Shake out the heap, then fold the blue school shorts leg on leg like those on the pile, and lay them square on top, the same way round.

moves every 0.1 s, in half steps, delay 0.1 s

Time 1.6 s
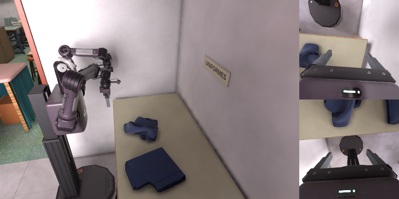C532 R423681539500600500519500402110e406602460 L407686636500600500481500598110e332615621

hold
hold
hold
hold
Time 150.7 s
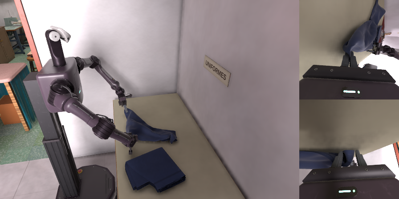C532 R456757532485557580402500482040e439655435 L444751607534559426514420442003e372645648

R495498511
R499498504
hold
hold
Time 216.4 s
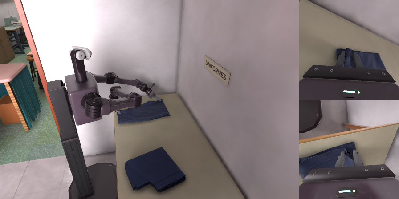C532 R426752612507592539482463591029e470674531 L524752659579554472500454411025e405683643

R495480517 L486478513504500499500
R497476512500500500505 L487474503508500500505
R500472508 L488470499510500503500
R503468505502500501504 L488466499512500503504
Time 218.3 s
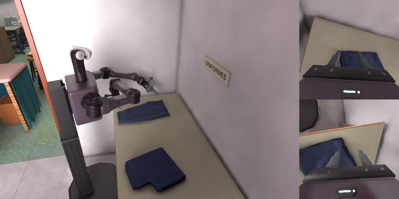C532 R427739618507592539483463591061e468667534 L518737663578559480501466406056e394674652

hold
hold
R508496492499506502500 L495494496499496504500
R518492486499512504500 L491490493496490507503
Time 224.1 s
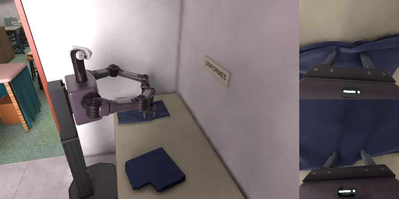C532 R494757595497598517598500518074e482668514 L486758640501600495598500519074e416663640

R499506498
R499506498 L497510497
R498506499500500500494 L497510497500500500493
hold
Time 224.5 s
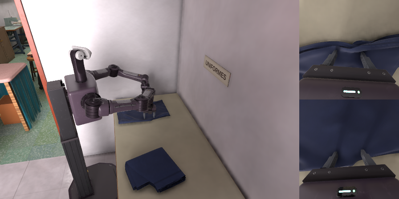C532 R494758595497598517598500518074e482669514 L486758640501600495598500519069e416663640

hold
hold
R499506498 L497508497
R501500498 L500500500
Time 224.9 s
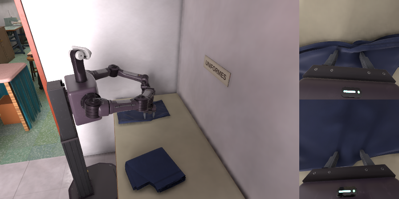C532 R494758596497598517598500518068e482669514 L486758640501600495598500519068e416663640

hold
hold
L497500497
hold
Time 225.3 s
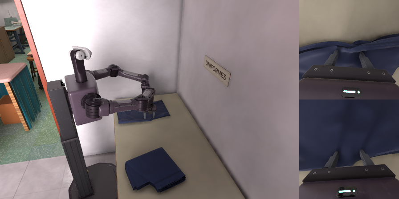C532 R494758596497598517598500518068e482669514 L486758640501600495598500518068e416663640

R499502498500500500497
R499502498500500500509 L499504498
R498504499 L499506498
hold
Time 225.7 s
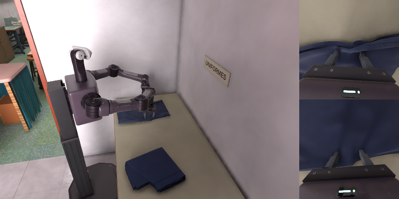C532 R494758596497598517598500518065e482669514 L486758640501600495598500519068e416663640

R499506498 L499508498
hold
hold
R498506499
hold
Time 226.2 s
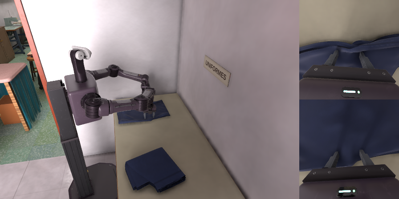C532 R494758596497598517598500518067e481669515 L486758640501600495598500519068e417663640

R498508499
hold
R499506498
L499510498
hold
L499508498500500500497
L499508498500500500490
L499508498500500500490
L499508498500500500490
hold
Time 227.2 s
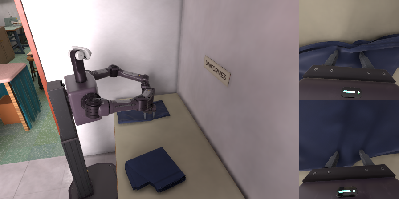C532 R494758596497598517598500518067e481669515 L486758640501600496598500519068e417663639

L496508499500500500509
hold
hold
hold
hold
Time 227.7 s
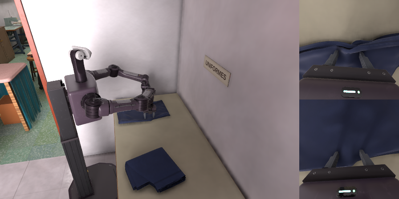C532 R494758596497598517598500518067e481669514 L487758640501600496598500518067e417663639

R498506499500500500494 L496508499500500500494
hold
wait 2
L496510499
R499508498
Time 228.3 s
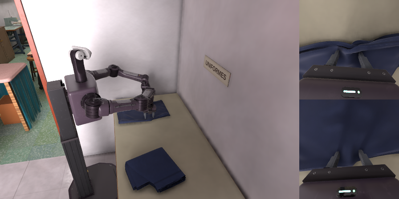C532 R494758596497598517598500518061e481669515 L487758640501600496598500518061e417663640

R499508498500500500493 L496508499500500500492
R499506498
hold
hold
R499508498500500500493 L496508499500500500493
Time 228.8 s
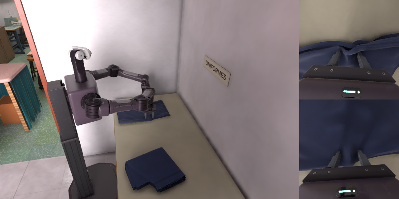C532 R494758596497598517598500518055e481669515 L486758640501600496598500518054e417663640

hold
R499506498
hold
R499506498500500500492 L498510499500500500493
L498508499
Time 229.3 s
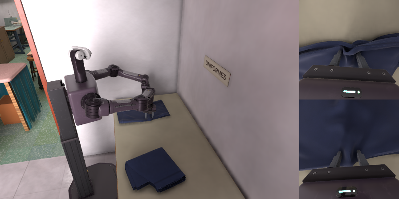C532 R494758596497598517598500518048e481669515 L486758640501600496598500518048e416663640

R499508498500500500493 L496508499500500500492
hold
R499506498500500500493 L496508499500500500493
hold
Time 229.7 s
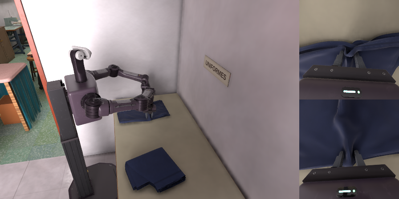C532 R494758596497598517598500518034e481669515 L486758640501600496598500518035e416663640

L498510499
hold
R499508498500500500493 L496508499500500500492
hold
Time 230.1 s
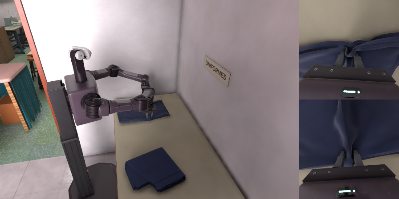C532 R494758596497598517598500518028e481669515 L487758640501600496598500518028e417663640

hold
hold
R501500498 L498500499
hold
hold
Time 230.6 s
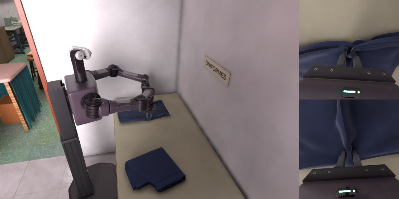C532 R494758596497598517598500518021e481669515 L487758640501600496598500518021e416663640

L499500498
hold
R499502498500500500507 L498502499500500500507
hold
R498502499500500500516 L496502499500500500517
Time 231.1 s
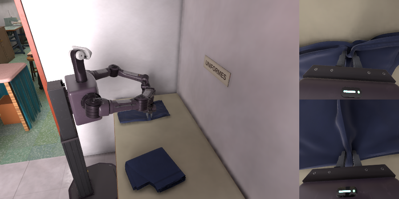C532 R494758596497598517598500518021e481669515 L487758640501600496598500518021e416663640

hold
hold
hold
R499502498502500499510 L499502498500500500509
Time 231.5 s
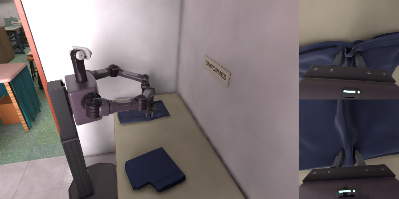C532 R494758596497599517598500518037e481669515 L487758640501600496598500518037e416663640

hold
R499502496500500500500
hold
hold
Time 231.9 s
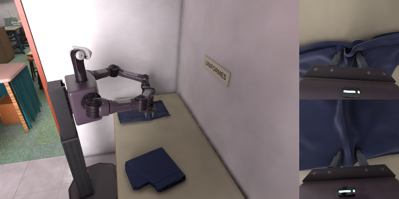C532 R495758596497598518598500518047e482669514 L487758640501600496598500518046e416663640

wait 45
R497502497500500500509 L496502499500500500510
hold
hold
hold
hold
hold
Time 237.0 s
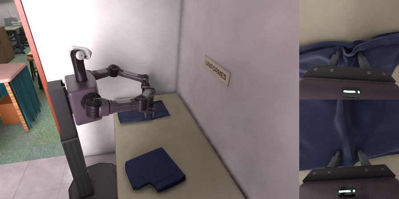C532 R494758596497598518598500518056e482669514 L487758640501600495598500518056e416663640

R499502496500500500510 L497502497502500501510
hold
hold
R497502497
R497502497500500500509 L497502497500498500509
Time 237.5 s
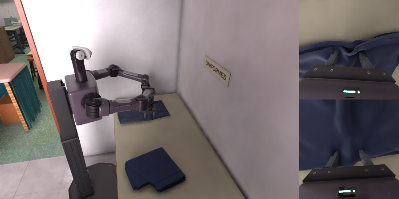C532 R495758596497598518598500518065e482669514 L487758640501600496598499518066e417663640

hold
R497502497500500500510 L496502499498500499510
hold
hold
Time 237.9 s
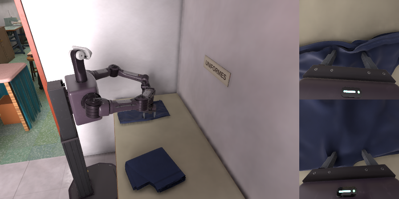C532 R495758596497598518598500518084e482669514 L487758640501600496598499518084e416663640

hold
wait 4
R497492495500500500497 L496492499502506501497
R497482495500500500490 L496480501500514500500
R499474496500500500490 L496468501501522498496
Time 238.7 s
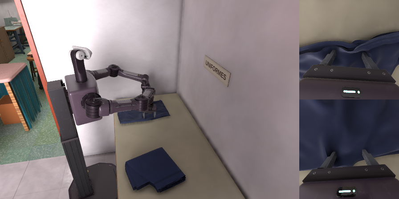C532 R495757596497598518598500518084e482669514 L487758640501600496599500516084e416662640

R499470496500500500490 L496464499501528498500
R498478493498500499495 L496474499501532498497
R499492489498500499496 L496488501501534498496
R498498491496500501500 L495494503501534498500
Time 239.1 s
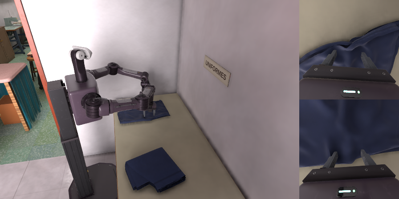C532 R494752596497599517598500518074e483666513 L486752640502600496600498496079e415658641

R499498489496500501493 L495494503501534498500
R499498489496500499500 L493494504499534498500
R499498487496500499497 L491494504499534498497
R499498489 L491494504501534498500
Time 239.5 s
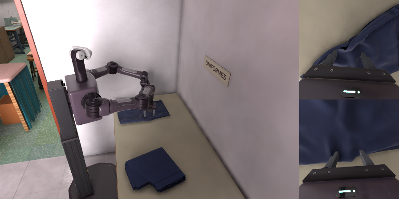C532 R495752594497599513598500518064e482666514 L485751642502600494594496466073e413656643

R499498489496500499500e496490507 L491496504501534498500
R497498487e499488512 L491498504501534498500
R497496489496498499495 L491496502501534498496
R499498489496498499500 L491496502501534498500
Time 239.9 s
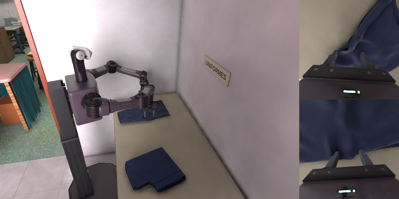C532 R494752592498599511598500518064e482664514 L484750643502600494584495445073e412655643

R499500489496500499497e495494509 L491498502501534498500
R499500489e497488510 L494498500501536498500
R498498491496500499500e493490509 L494498498501536498496
R498498491e497496512 L497498497501534498500
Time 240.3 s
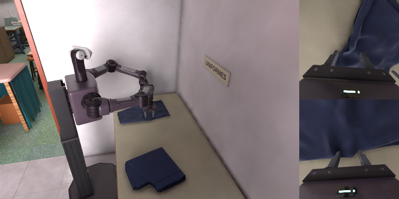C532 R495752590498600508598500518056e482662515 L483750644502600494566494425069e412653644

R498500493498500501496 L496500499501534498500
R499500496 L499500498499534498500
R499502496 L499506498499534498500e513494489
R500504494 L499508498501532498500
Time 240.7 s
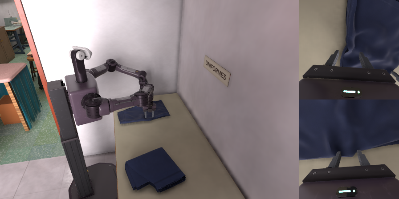C532 R494752589498600506598501518052e482661515 L482751644502600493540493409065e412651643

R500504494 L499508498501528498497
L499508498501522498500
R497502495500500500497 L499506498501518498500
L497502497500510500500
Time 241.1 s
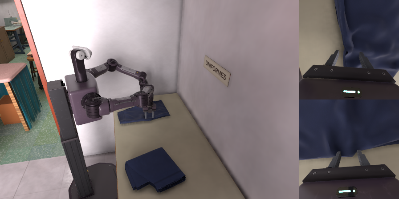C532 R495753589498600506598501518052e482661515 L483753644502600493523492403065e413651643

hold
R499498498
hold
hold
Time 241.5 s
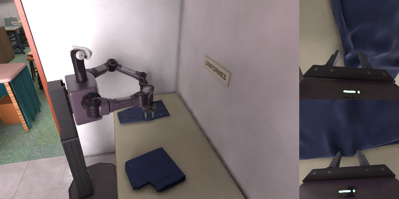C532 R495753589498600506598501518049e482662515 L482753644501600492518492402062e413651642

hold
R499502496 L499504496
R499508496501500498500 L499510496
R500510494 L499512496
R500510494 L499510496
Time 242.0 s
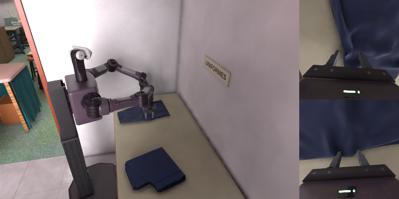C532 R495754589499600506598500518049e482662515 L483754644501600492519492402062e414652642

R499510496 L499512496
R499508496502500499500 L499512496
R499504498 L499506498
hold
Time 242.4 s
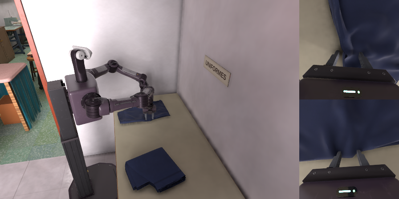C532 R495757588499600507598500518049e482663514 L483758643501600492519492402062e415653642

hold
hold
R499500496 L499500498
R499502496 L499502498
R499504498500500500495 L497504495500500500493
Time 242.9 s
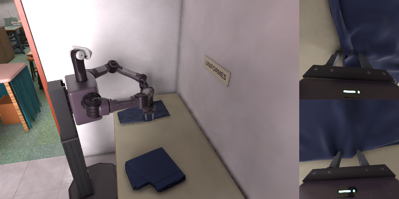C532 R495757588499600507598499518049e482664514 L483758644501600492519492402062e415654641

L498502493
R499502496500500500490 L500498492501500498487
R499502496 L500498492
R499502498500500500495 L498500493500500500492
